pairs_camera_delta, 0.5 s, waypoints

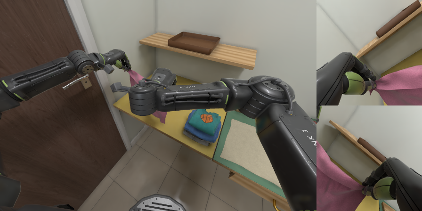R 18 -80 493, 20 19 96, 28 -95 13, 0, tips 15 38 126, 22 52 126, 4 51 127, -13 47 121, -28 49 109. L -156 -194 607, 29 24 93, -43 90 -9, 0, tips 15 -40 126, 22 -53 126, 4 -49 126, -13 -47 122, -27 -48 109. Base. Head 8 45. Camera 585, 0 -70 -71

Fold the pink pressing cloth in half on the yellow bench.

R: position x=+17 y=+9 z=+35 rotation rx=-1.4 ry=-0.3 rz=+0.6 thumb thumb_x=+1 thumb_y=+23 thumb_z=-8 index index_x=-1 index_y=-9 index_z=-4 middle middle_x=+1 middle_y=-6 middle_z=-3 ring ring_x=+0 ring_y=+1 ring_z=+0 little little_x=+0 little_y=+1 little_z=+0 | L: position x=+17 y=+8 z=+35 rotation rx=-1.2 ry=-0.1 rz=+0.8 thumb thumb_x=+1 thumb_y=-19 thumb_z=-7 index index_x=-2 index_y=+11 index_z=-4 middle middle_x=+1 middle_y=+5 middle_z=-3 ring ring_x=+0 ring_y=+0 ring_z=+0 little little_x=+0 little_y=-1 little_z=+0 | head pan=+0.0 tilt=+0.1
